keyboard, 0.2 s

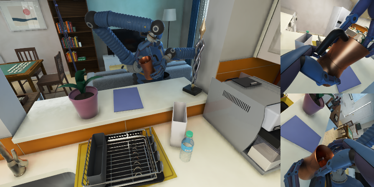R 34 343 1005, 15 97 21, -99 13 11, 90, tips 14 -2 146, 23 103 143, 5 102 143, -11 97 138. L 58 439 1029, -87 48 -12, -20 -12 97, 87, tips 15 5 143, 22 -95 142, 5 -99 142, -12 -99 138. Camera 755, -2 52 85, 100 4 0

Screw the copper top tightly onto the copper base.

R> a2 r2 s2 i1 e2 x15 L> a1 s1 x15
